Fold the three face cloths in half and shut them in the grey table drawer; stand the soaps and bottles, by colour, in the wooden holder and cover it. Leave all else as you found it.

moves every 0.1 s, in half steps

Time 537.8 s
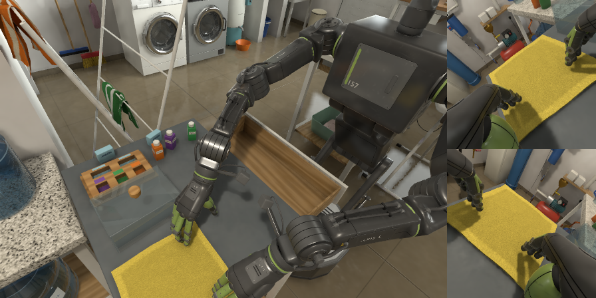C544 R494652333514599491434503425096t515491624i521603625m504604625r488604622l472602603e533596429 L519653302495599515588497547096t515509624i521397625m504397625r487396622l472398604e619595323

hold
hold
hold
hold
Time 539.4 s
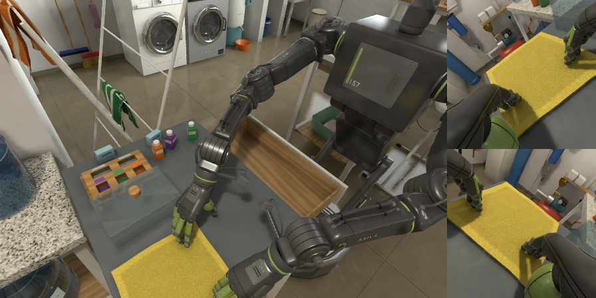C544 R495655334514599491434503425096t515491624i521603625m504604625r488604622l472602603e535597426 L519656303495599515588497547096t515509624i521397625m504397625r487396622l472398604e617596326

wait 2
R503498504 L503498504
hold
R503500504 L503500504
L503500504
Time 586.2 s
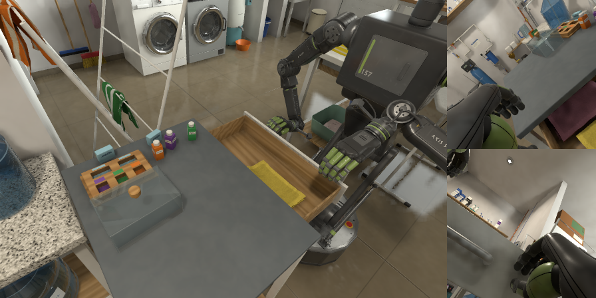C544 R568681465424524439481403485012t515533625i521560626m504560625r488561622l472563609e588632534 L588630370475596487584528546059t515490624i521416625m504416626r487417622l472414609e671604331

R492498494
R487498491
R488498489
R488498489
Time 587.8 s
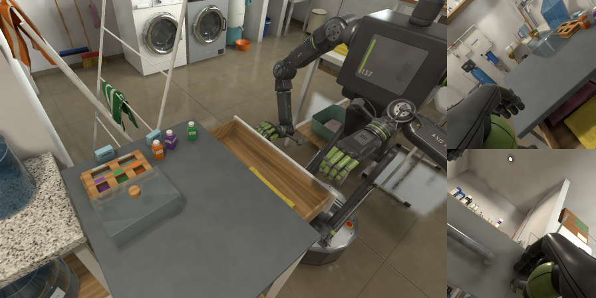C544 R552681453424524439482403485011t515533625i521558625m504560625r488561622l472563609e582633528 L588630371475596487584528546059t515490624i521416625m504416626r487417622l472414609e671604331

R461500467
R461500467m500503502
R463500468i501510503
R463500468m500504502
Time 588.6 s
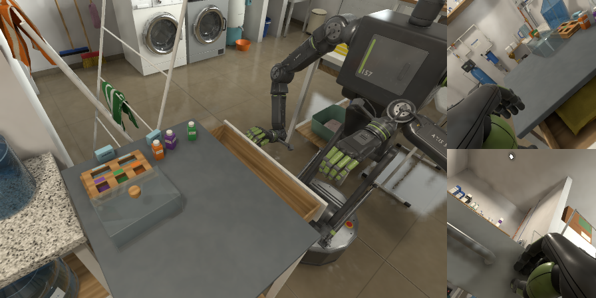C544 R541681444424524439482403485012t515533625i521559625m504560625r488561622l472563609e579635522 L588630371475596487584528546059t515490624i521416625m504416626r487417622l472414609e671604331

R463498468i501511503
R461498467
R461498467
R463498468
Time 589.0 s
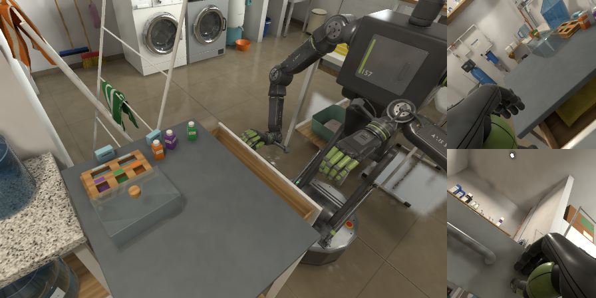C544 R535682439424524439482403485012t515533625i521560625m504561625r488561622l472563609e577636518 L588630370475596487584528546059t515490624i521416625m504416626r487417622l472414609e671604331

R463498468i501511502m500503501
R463498468
R463496468
R463498468m500502502
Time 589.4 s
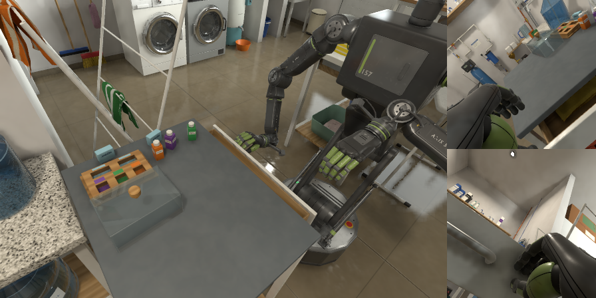C544 R529682434424524439482403485012t515533625i521560625m504561625r488561622l472563609e575636514 L588630370475596487584528546059t515490624i521416625m504416626r487417622l472414609e671604331

R463498468
R463498468m501502502
R463496468i501511503
R463496468
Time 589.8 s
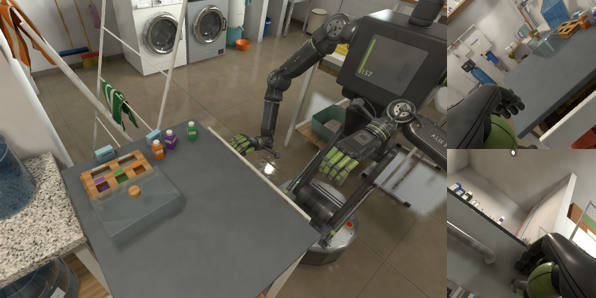C544 R523682430424524439481403485012t515533625i521560625m504560625r488561622l472563609e573637509 L588630370475596487584528546059t515490624i521416625m504416626r487417622l472414609e671604331

R463496466
R464496469
R470496471
R472496475m499502501
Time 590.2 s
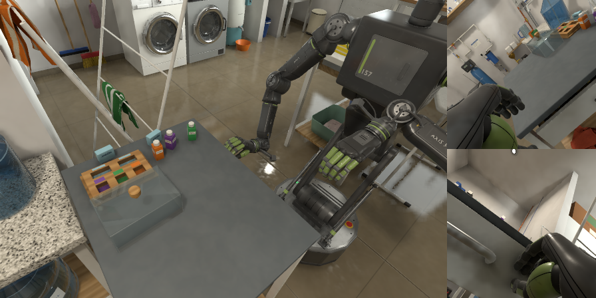C544 R517682425424524439481403485012t515533625i521560625m505560626r488561622l472563609e572638504 L588630370475596487584528546059t515490624i521416625m504416626r487417622l472414609e671604331

R478496478
R481496479
R482496482i502511503
hold
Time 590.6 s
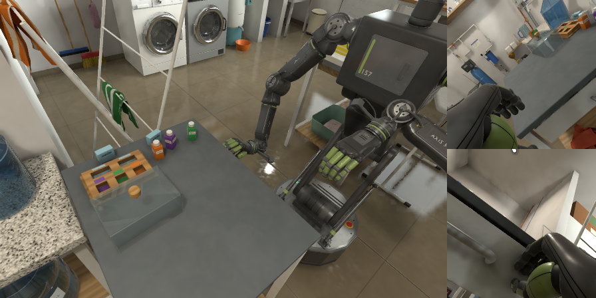C544 R515682423424524439481403485012t515533625i521560625m504560626r488561622l472563609e571638502 L588630370475596487584528546059t515490624i521416625m504416626r487417622l472414609e671604331

hold
Rm500502500
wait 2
R491496487i501511502
R488496485
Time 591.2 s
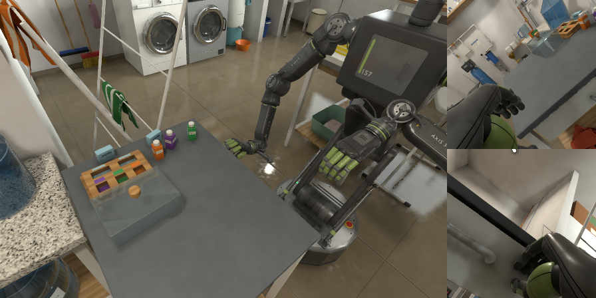C544 R514682423424524439481403485013t515533625i521560626m504562626r488561622l472563609e571638501 L588630370475596487584528546059t515490624i521416625m504416626r487417622l472414609e671604331

R486496484m500500499
R486496484
R486498484i501512502
R486498484m500499500
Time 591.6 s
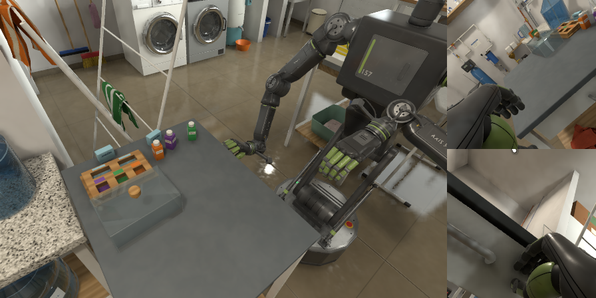C544 R513682422424524439481403485013t515533625i521560625m504562625r488561622l472563609e571638500 L588630370475596487584528546059t515490624i521416625m504416626r487417622l472414609e671604331

R488498485
R488496485
R488496485
R486498484
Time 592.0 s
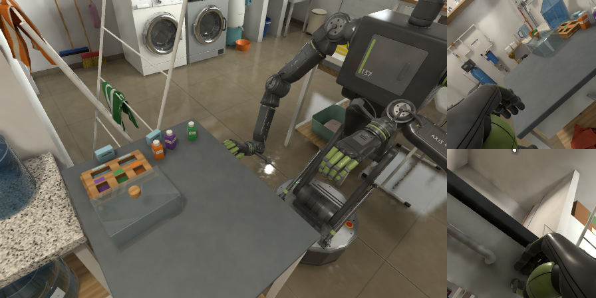C544 R511682421424524439481403485012t515533625i521560625m504561625r488561622l472563609e571638499 L588630370475596487584528546059t515490624i521416625m504416626r487417622l472414609e671604331

R486498484
R488496485i501512503
R488496485
R486496484
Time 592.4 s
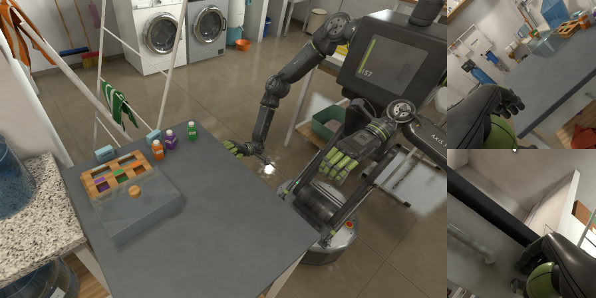C544 R510682420424524439481403485012t515533625i521560625m504561625r488561622l472563609e570638497 L588630370475596487584528546059t515490624i521416625m504416626r487417622l472414609e671604331

R486496484
R486496484
R488496485
R488496485
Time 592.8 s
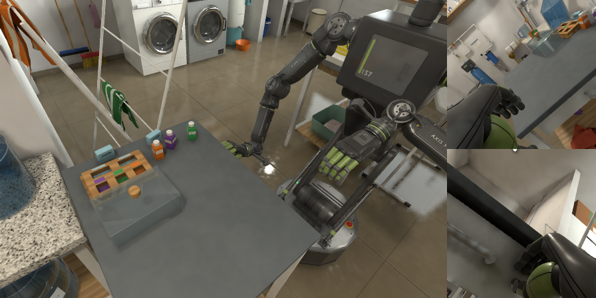C544 R509682419424524439481403485012t515533625i521560625m504561625r488561622l472563609e570638496 L588630370475596487584528546059t515490624i521416625m504416626r487417622l472414609e671604331

R488496485i501513503
R488496485
R488496485
R486496484
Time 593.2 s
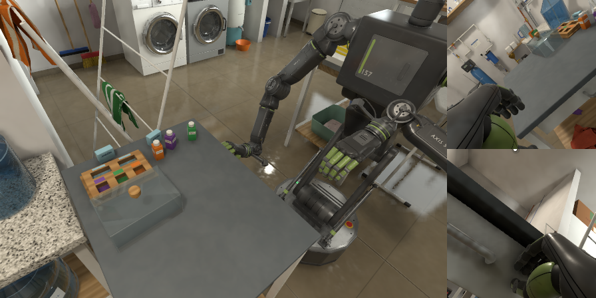C544 R508682418424524439481403485012t515533625i521560625m504561625r488561622l472563609e570638494 L588630370475596487584528546059t515490624i521416625m504416626r487417622l472414609e671604331

R486496484i502513503
R484498483
R499500497500500500500
hold
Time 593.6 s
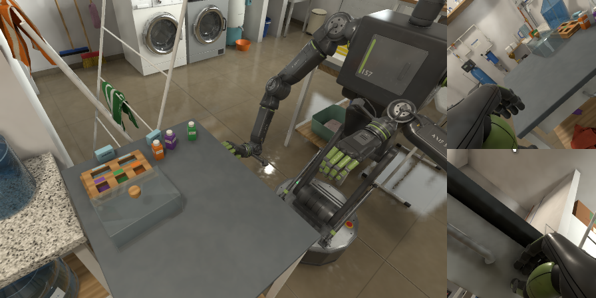C544 R508682418425523439482403485013t515533625i522562626m504561625r488561622l472563609e570638494 L588630371475596487584528546059t515490624i521416625m504416626r487417622l472414609e671604331

R496498494
hold
Ri501508502
hold
Ri500507501
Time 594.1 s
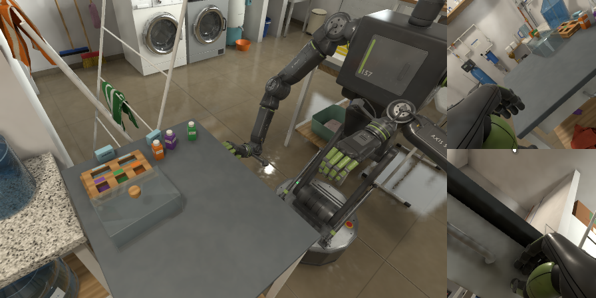C544 R508682418424523439482403486014t515533625i521563627m504561625r488561622l472563609e570638494 L588630370475596487584528546059t515490624i521416625m504416626r487417622l472414609e671604331

Ri500506501 Lt500501500i500499500
R495496493 Lt500506501i501493501m500496500r500507498l500503501
Ri500505501 Lt500514501i502486501m501488501r501528487l502520499
Lt500519499i503481499m502481500r502542462l506543483
Ri500505500 Lt500516498i502488499m502482500r502535454l507544461
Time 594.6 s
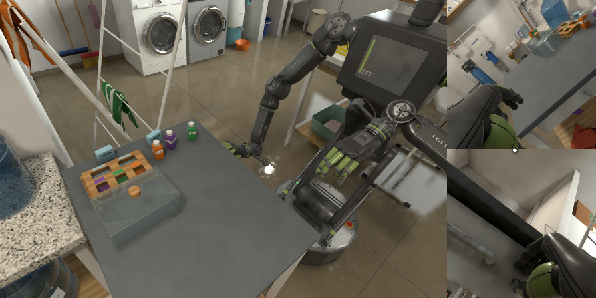C544 R508682418425523439482403486014t515533625i521563626m504561625r488561622l472563609e570638494 L588630370475596487584528546090t515506625i523399626m505402626r489453598l475447602e671604331

Ri501504500 Li501492498m502488499r502516459l505526454
Ll502506470
Ri501503501 Ll500499486
Rt500498500i500504501m500501501r500501500l500502500 Lr500499497
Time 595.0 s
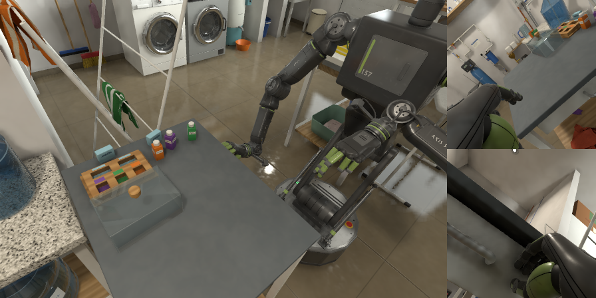C544 R508682418424523439482403486014t515533625i521563626m504561625r488561622l472563609e570638494 L588630370475596487584528546096t515512623i524396625m507394626r490460568l479461563e671604331

R504496500501502498500t500487500i500517500m500513501r500513500l499513500 Ll500499497
R518496509t500484500i500523499m500514500l499516500 Ll500500498
R533496523503500499500i500523498m500514499l500512500
R549494540503500499500i500507499m500510499r500507500l501506500
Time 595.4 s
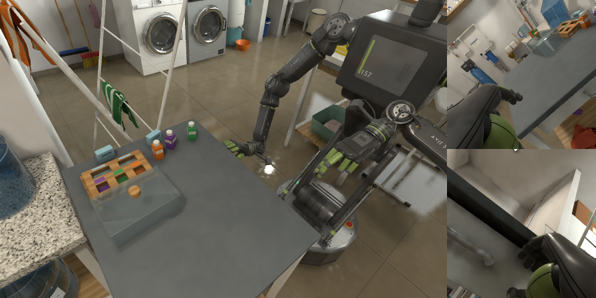C544 R513681421424525440481403484047t515518625i521585624m504575625r488574622l471578609e570638499 L587630370476596487584528546096t515512623i524396625m507394626r490459566l479461560e671604331

R557494547502500496500i500495500m500504500
R557492547i500491501
R556492544504500497500
R554490543504500496500m500499500
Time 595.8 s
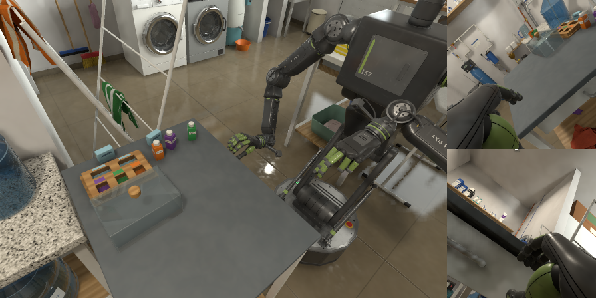C544 R524680430425528440478404483046t515517625i521578625m504578625r488577622l472579610e573636513 L588630370475596487584528546096t515512623i524396625m507394626r490459566l479461560e671604331

R553484542505500494500
R553480542505500494500
R553476540505500494500
R553472540505500494500
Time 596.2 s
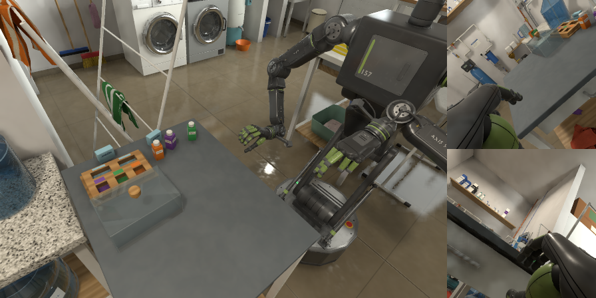C544 R535677439426534442473406479045t515517625i521577625m504577625r488577622l472579610e575630526 L587630370475596487584528546096t515512623i524396625m507394626r490459566l479461560e671604331

R552468540505500494500
R551464541505500494500
R543466535504500493500
R534474526503500495500
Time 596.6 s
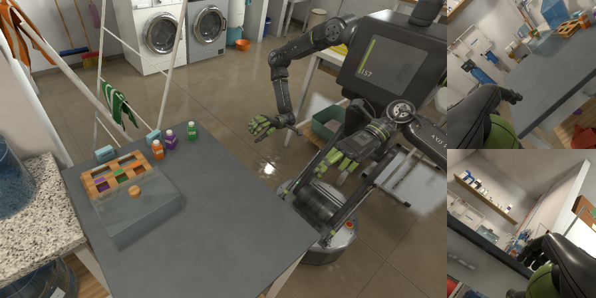C544 R547670449428541444468409475045t515517625i521577625m504577625r488577622l472579610e576623536 L587630370475596487584528546096t515512623i524396625m507394626r490459566l479461560e671604331

R521484515
hold
R503496499
hold
hold
